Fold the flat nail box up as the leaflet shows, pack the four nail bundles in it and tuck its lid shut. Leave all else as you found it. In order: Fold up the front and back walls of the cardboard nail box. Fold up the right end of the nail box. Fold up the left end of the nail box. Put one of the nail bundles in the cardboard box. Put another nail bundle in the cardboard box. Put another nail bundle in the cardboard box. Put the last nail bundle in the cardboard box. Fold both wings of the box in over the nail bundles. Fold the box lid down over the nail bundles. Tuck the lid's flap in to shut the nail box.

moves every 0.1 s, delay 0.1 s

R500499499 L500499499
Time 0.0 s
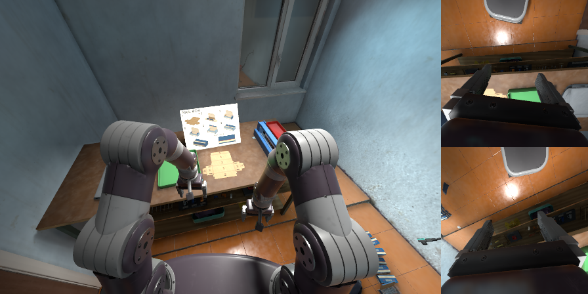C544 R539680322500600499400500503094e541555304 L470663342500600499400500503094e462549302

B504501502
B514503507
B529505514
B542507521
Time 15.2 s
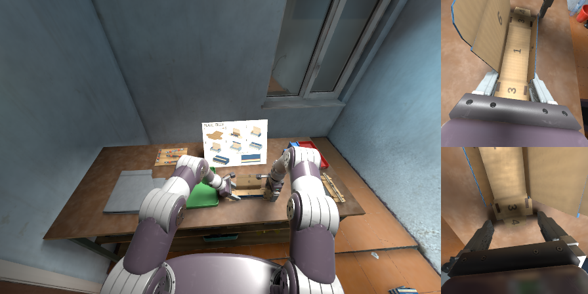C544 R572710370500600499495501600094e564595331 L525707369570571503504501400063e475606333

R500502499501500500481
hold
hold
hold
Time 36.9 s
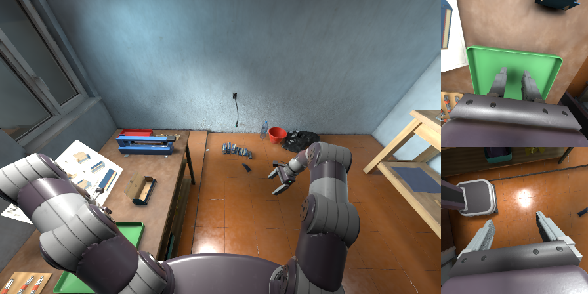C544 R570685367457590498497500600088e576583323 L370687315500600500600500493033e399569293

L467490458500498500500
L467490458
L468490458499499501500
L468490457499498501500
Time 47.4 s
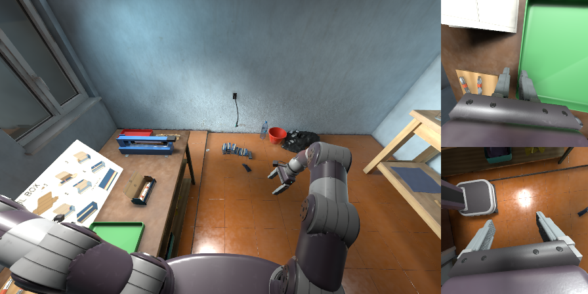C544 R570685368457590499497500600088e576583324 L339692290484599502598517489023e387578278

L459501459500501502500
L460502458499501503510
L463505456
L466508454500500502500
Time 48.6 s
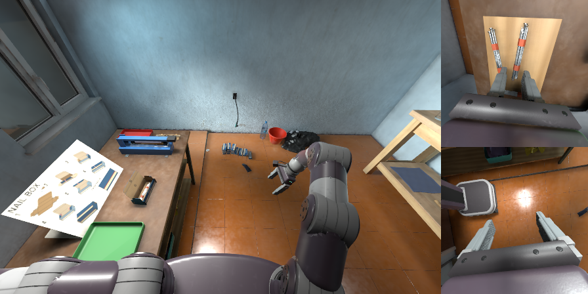C544 R570685368457590499497500600088e576583324 L306697252480598503597521488033e376603255

L501516519500499500500
L501521518
L501520512
L501515504
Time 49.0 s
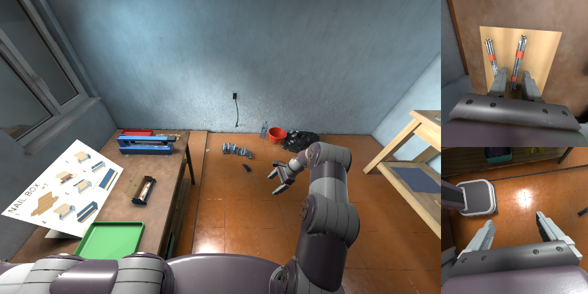C544 R570685368458591499497500600088e576583324 L306705259480598502597520488033e375610259

L500507500500500501493
L500503499
L500502500500500500486
hold
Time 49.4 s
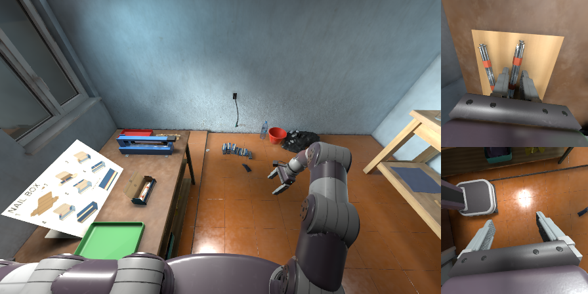C544 R570685368457590499497500600088e576583324 L306708260479598502597521488017e375612259

L501501499
hold
L502499499500500500493
L503485500500500500504
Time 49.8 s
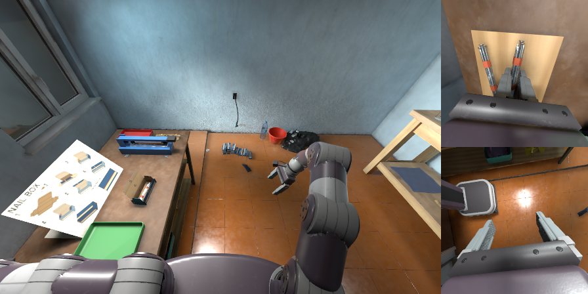C544 R570685368458591499497500600088e576583324 L306708260479598502597521488018e375612259

L504468502
L509455507
L517451512500500498500
L521449515
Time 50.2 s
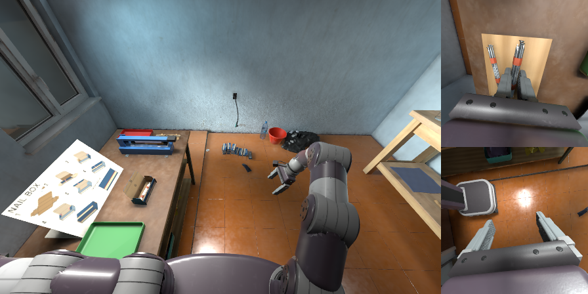C544 R570685368458591499497500600088e577583324 L310693263480598502597520488018e378595261

L521450516500499497500
L522451518
L525454520
L531466525500500498500
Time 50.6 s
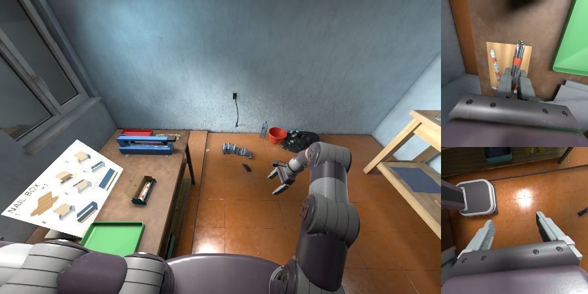C544 R570685368458591499497500600088e577583324 L317676269482598502598518489018e383581264

L538479530500500497500
L542491534501499496500
L543496535
L543499535500500497500
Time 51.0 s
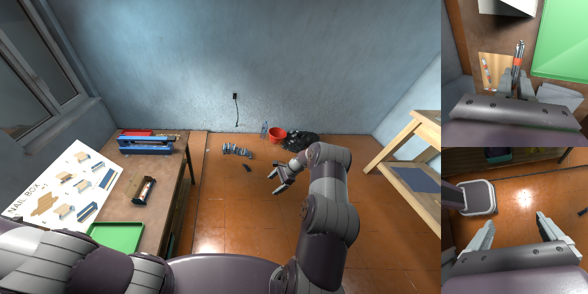C544 R570685368458591499497500600088e576583324 L332669282485599502598515490018e392567270

L543498535
L543498536500500498500
L544499536501499497500
L544499536
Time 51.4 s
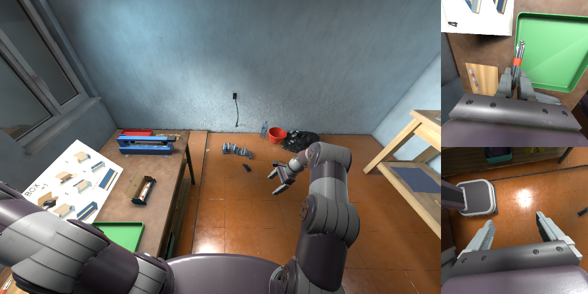C544 R570685368458591499497500600088e576583324 L352669299487599501599513490018e402560281

L543499535500500498500
L543498535500500498500
L543499535500500497500
L544499536501500497500
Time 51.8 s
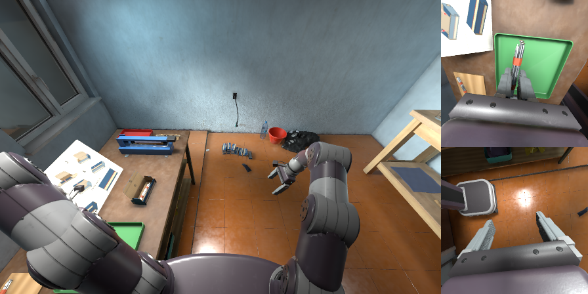C544 R570685368458591499497500600088e576583324 L369669314490599500599510490018e411557289

L543499536501499497500
L542500537
L537503539500500497500
L527511543
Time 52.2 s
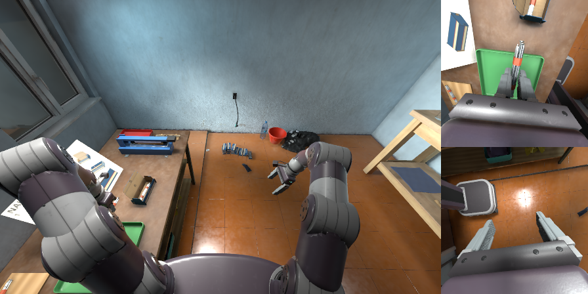C544 R570685368458591499497500600088e576583324 L385669329492600500599507491018e418557298

L516518547501500497500
L509523549
L506524549501499498500
L505525549
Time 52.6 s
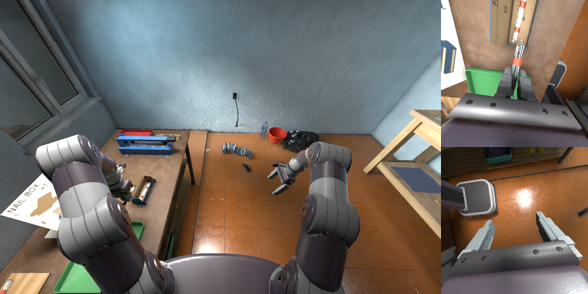C544 R570685367458591499497500600088e576583323 L390677346495600500600505491018e419564308

L505525548501500498500
L504524549501500498500
L504523546
L503514529
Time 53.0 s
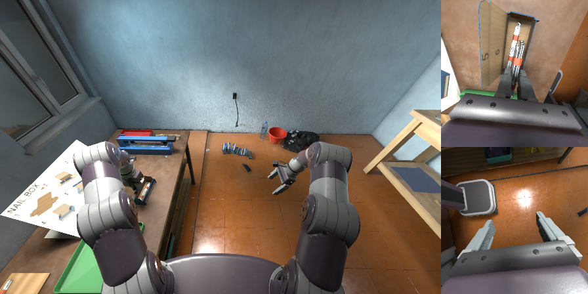C544 R570685367458591499497500600088e576582323 L391689368498600499600502492018e418585323

L502505511
hold
hold
L500498499
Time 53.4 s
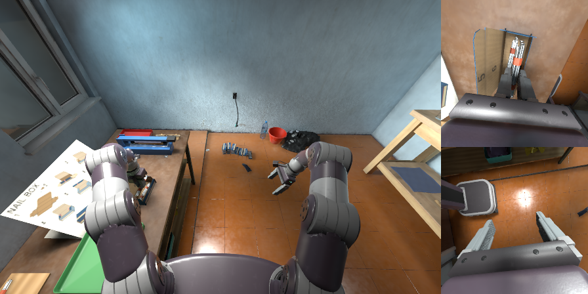C544 R570685367457591499497500600088e576582323 L392690371498600500600502492018e418588325

hold
L498506499
L496519499
L496527499
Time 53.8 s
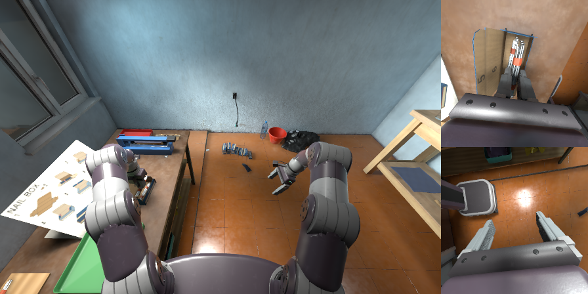C544 R570685367457590499497500600088e576582323 L391694371498600500600502492018e417591325

L499528499
L503524499501500498500
L506520499500500496500
L505514499500500495500
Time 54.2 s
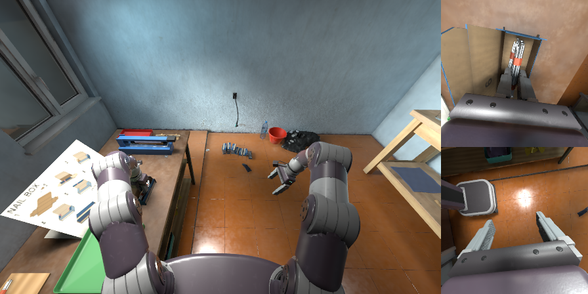C544 R570685367457591499497500600088e576582323 L391705371501600499600499492018e416600327

L503507499
L501503498500500499510
L500500499500500500505
hold
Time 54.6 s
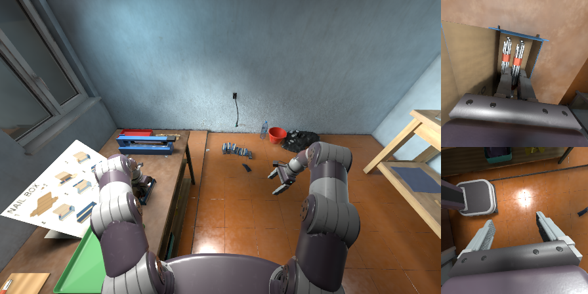C544 R570685367457590499497500600088e576582323 L392707371504600499600496492023e415602327

hold
L499492499501500502500
L496479499501500504500
L495465497500500505500
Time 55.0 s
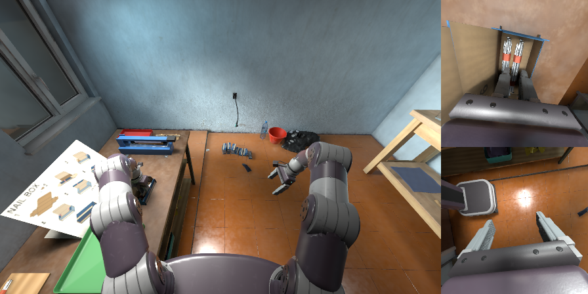C544 R570685367458591498497500600088e576582323 L392705371502600500600498492023e416601327

L496456492500500504500
L497461479500499503500
L496478461500498503500
L495491447499498503500
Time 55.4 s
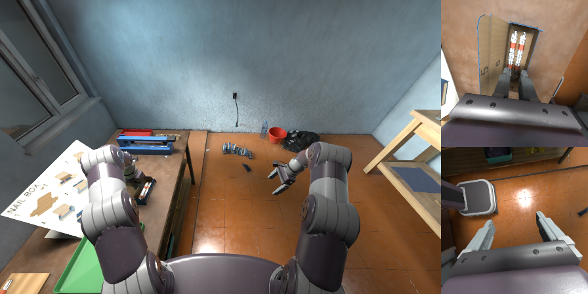C544 R570685367457590498497500600088e576582323 L389690366496600501600504493023e417586323

L495496442499498503500
L496496442499498503500
Re500501500 L496497443499498503500e492478478
L491497444499498502500
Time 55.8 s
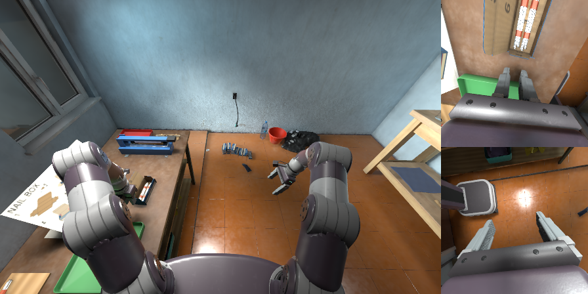C544 R570685367457590498497500600088e576583323 L387689340491600500600509496023e415572311

L483499446499498502500
L473501451499498503510
L464502457499497504500
L458503461499497504500
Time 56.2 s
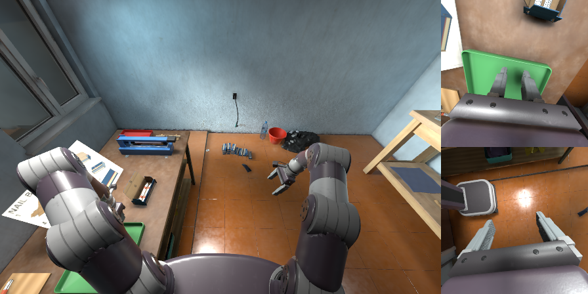C544 R570686367457590499497500600088e576584323 L377689321488599500599512499033e408569300

L456504462499498503500
L456504462499498503500
L456503462499498504500
L456503462499498504500
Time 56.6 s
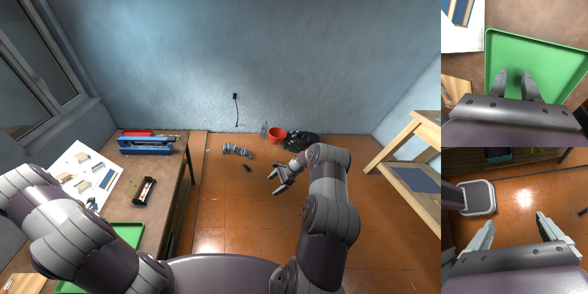C544 R570686368457590499497500600088e576584323 L362691307485599499599515502033e400572293

L456503462500498504500
L456502463500497504500
L456502462499497504500
L456503462499498504500
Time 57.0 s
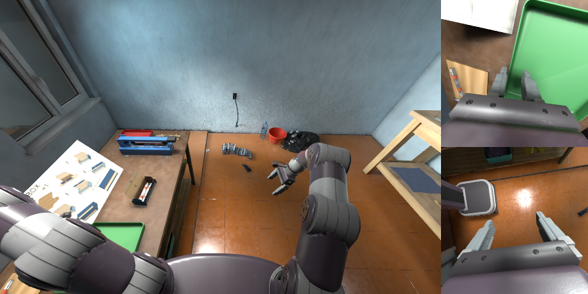C544 R570686368457590499497500600088e576584324 L345693292480598499598520505033e391576283

L456503462500498504500
L456503462500498504500
L457503462499498504500
L456503461499498504500
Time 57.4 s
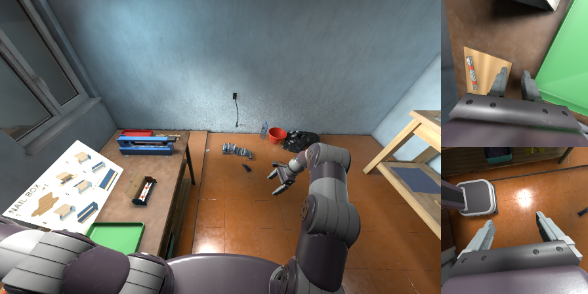C544 R570686368457590499497500600088e576584324 L325695276475597497597525508033e383585271

L457503461500498504500
L457503462500498504500
L457503462500497504500
L457503462499497504500
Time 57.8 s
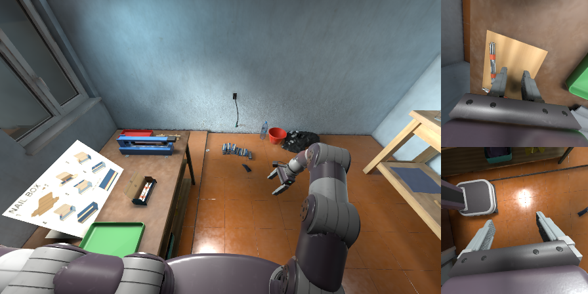C544 R570686368457591499497500600088e576584324 L307697260471596497595529511033e377597261

L457503462499498504500
L466502469
L483501483500499502500
hold
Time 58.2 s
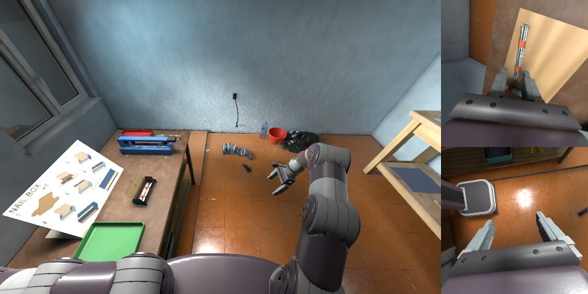C544 R570686368458591499497500600088e577584324 L294698249469595495594531513033e375614256

hold
hold
hold
hold
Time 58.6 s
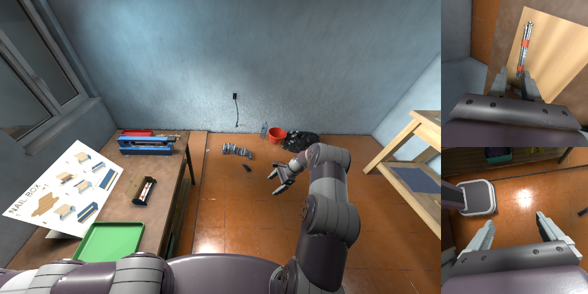C544 R570686368457591499497500600088e576584324 L293698249468595495594532513033e375614255

L502499499
hold
hold
hold
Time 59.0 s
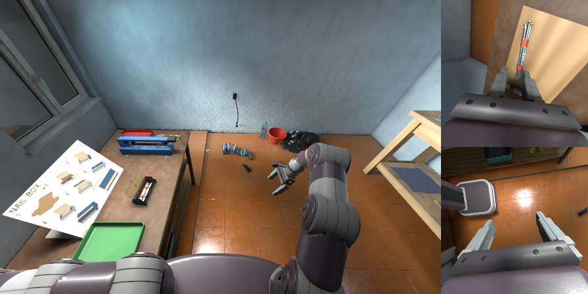C544 R570686368458591499497500600088e576584324 L294698249468595495594532513033e375613255

hold
L498508510500498502500
L497517520500496503500
L498522520500497503500
L499521512500498502500
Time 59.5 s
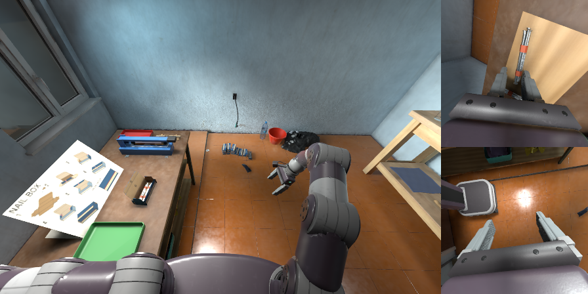C544 R570686368458591499497500600088e576584324 L293701253466594494593534516033e375617258

L500515504500499501500
L500508500500499501493
L500503499
L500504499500500500484
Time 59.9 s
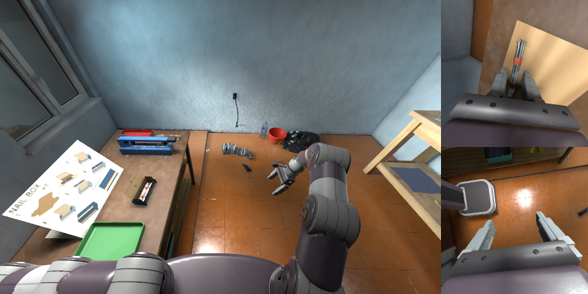C544 R570686368457591499497500600088e576584324 L292708256465593493592536518028e375624260

L500503499
hold
hold
L502500499500500500494
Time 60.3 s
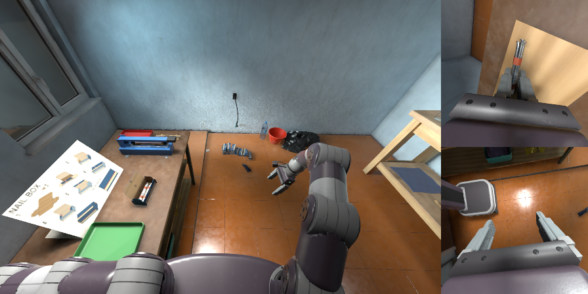C544 R570686368457590499497500600088e576584324 L292708256465593493592536518017e375626260

L505487501
L511474504500501499500
L523472512500503497500
L538482520501505494500
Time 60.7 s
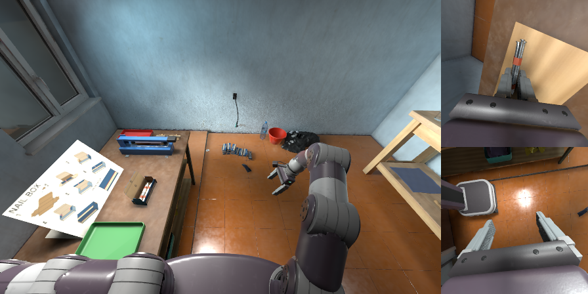C544 R570686368458591499497500600088e577584324 L295703258465593493592536517017e376610261

L547488525501505493500
L549490526500505492500
L550492526500506492500
L550492526501506492500
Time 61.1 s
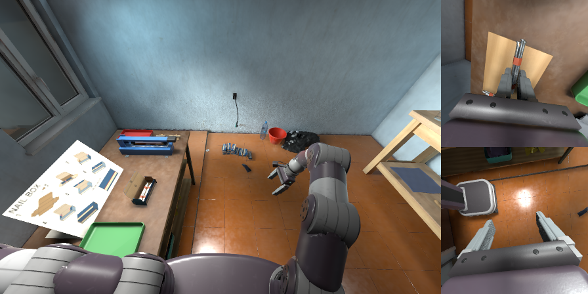C544 R570686368458591499497500600088e576584324 L311699267472596495595528511017e378596265

L550491526501505492500
L550491527501505492500
L550492527501506492500
L550492526501506492500
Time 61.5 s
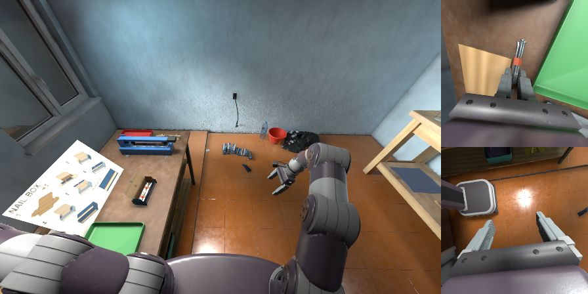C544 R570686368458591499497500600088e576584324 L333696279483599498599517503017e385582273

L550492526500505492500
L549492527500505493500
L547492530501505494500
L543493535501504494500
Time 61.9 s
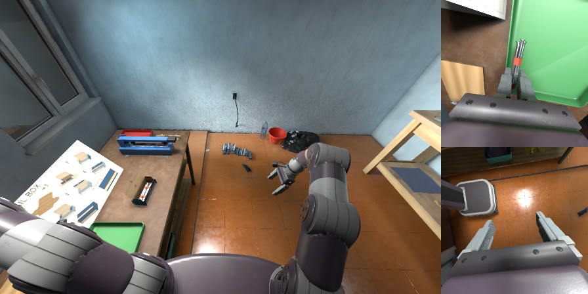C544 R570686368458591499497500600088e576584324 L353693290492600499600508495017e392574281

L538495541
L532497545
L529497548
L529497549
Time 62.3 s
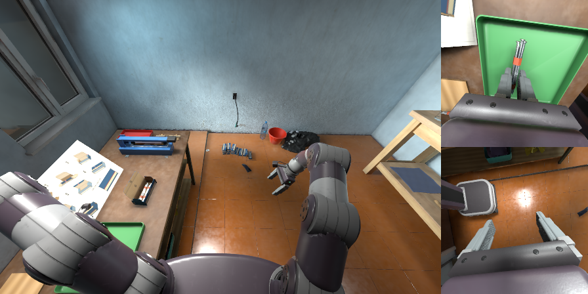C544 R570686368458591499497500600088e576584324 L366691305496600499600504493017e398572290

L529497549
L528498549
L528498549
L527497549
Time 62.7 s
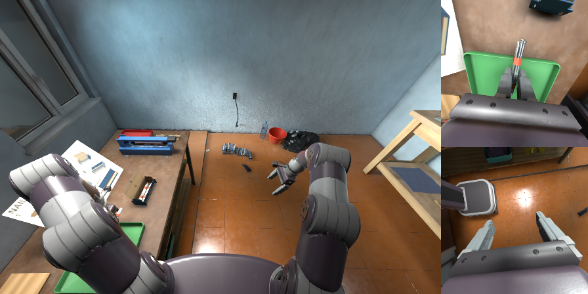C544 R570686367458591499497500600088e576584323 L377691325496600499600504493017e406573303

L525497550
L521498552
L515499554
L509500556
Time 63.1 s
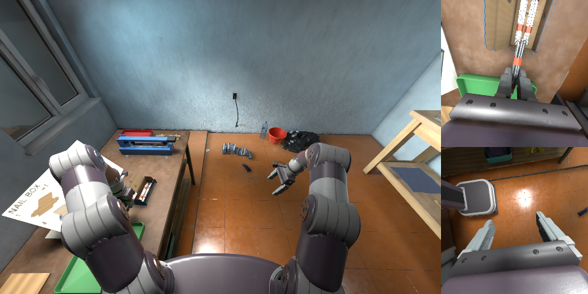C544 R570686367458591499497500600088e576584323 L388691349496600499600504493017e415579316

L506500556
L505499553502501500500
L503499534
L501498513
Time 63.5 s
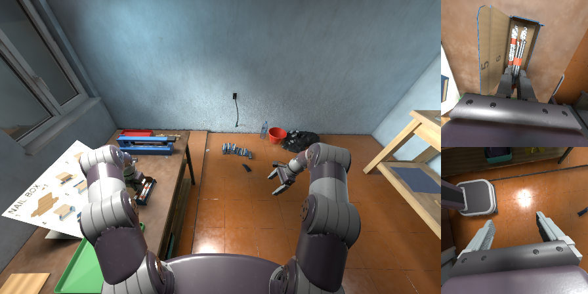C544 R570686367458591499497500600088e576583323 L390691368497600499600503492017e418587323

hold
hold
hold
hold
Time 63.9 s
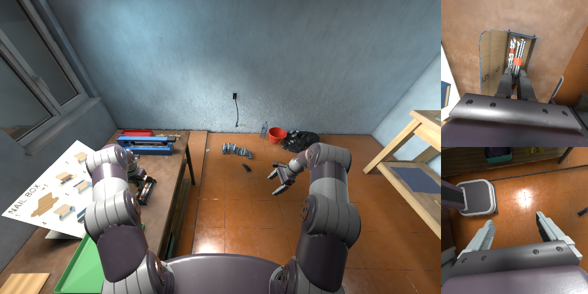C544 R570686367457590499497500600088e576583323 L390691372496600500600504492017e418589325

hold
L500498500
hold
hold
